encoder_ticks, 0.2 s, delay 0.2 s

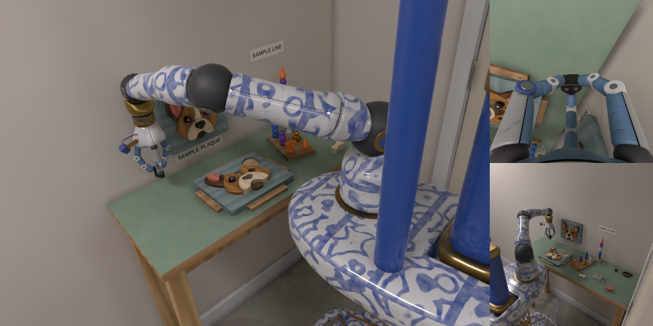R joints -48 67 -60 62 55 75 12, 625 231 93, 4 0 -100, 97 -25 4, 26, tips 0 -20 146, 18 10 146, -19 11 146. Torso joints 579. Base. Camera -245 599 622, 66 -54 -52, -68 -72 -12
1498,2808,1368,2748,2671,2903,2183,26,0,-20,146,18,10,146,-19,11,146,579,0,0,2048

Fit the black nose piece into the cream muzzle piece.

1381,2746,1262,3030,2707,2875,2439,11,0,-15,144,10,7,142,-10,6,142,580,0,0,2048
